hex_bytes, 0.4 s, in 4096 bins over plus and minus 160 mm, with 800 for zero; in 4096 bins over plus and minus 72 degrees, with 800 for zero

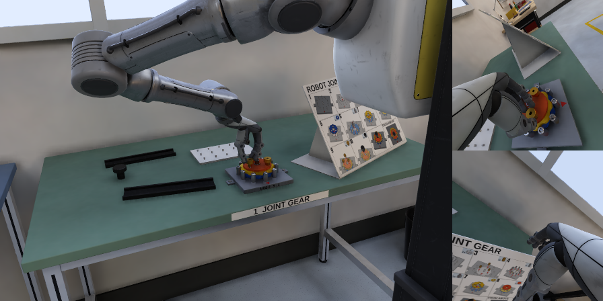R 501 161 1271, 0 100 0, -35 0 94, 104, tips 9 -10 133, 25 112 135, 7 113 135, -11 113 131. L 46 435 1026, 0 100 0, -76 0 -65, 19, tips 16 -33 134, 27 -68 136, 6 -68 135, -12 -46 60. Base. Camera 514, -2 37 93, 100 5 0

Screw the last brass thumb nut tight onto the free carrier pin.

8067FB7FC80080080000080080080080080080080080080080080080080B8047F180580338CCA17FD8178027F67E37FC8007E5801800800800800800800
